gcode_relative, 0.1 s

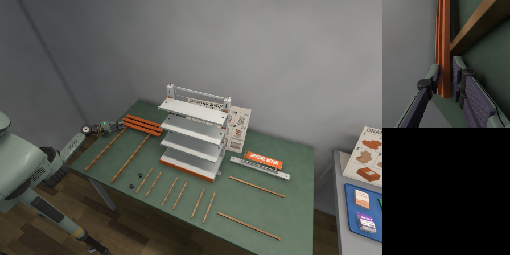R 807 161 767, 80 -56 -21, -26 0 -97, 19. Base. Camera 58 -803 1796, 64 31 -70, 42 -91 -2

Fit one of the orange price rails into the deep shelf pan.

G91 G1 X0.0 Y0.0 Z0.0 A0.0 B0.0 C0.0 S0.0
